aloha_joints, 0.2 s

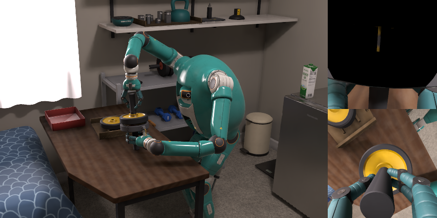R joints 146 24 -112 70 -43 74 94, 497 82 236, -1 1 -100, -83 56 2, 22, tips 0 -20 145, 12 18 146, -12 20 145. L joints 38 39 -15 89 -58 64 -171, 496 93 73, 10 -99 -9, -99 -10 1, 52, tips 0 35 145, 12 -33 147, -12 -34 147. Torso joints 423. Base. Camera 1175 1773 893, -43 -84 -35, -89 45 1
[0.658, 0.682, -0.254, 1.547, -1.012, 1.110, -2.991, 0.41, 0.000, 0.035, 0.145, 0.012, -0.033, 0.147, -0.012, -0.034, 0.147, 2.543, 0.420, -1.951, 1.222, -0.747, 1.290, 1.644, 0.17, 0.000, -0.020, 0.145, 0.012, 0.018, 0.146, -0.012, 0.020, 0.145, 0.423, 0.000, 0.000, 0.000]

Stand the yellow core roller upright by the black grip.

[0.654, 0.691, -0.244, 1.543, -1.002, 1.122, -2.995, 0.41, 0.000, 0.035, 0.145, 0.012, -0.034, 0.147, -0.012, -0.034, 0.146, 2.539, 0.416, -1.952, 1.219, -0.745, 1.294, 1.642, 0.05, 0.000, 0.001, 0.137, 0.012, 0.002, 0.139, -0.012, 0.000, 0.137, 0.423, 0.000, 0.000, 0.000]
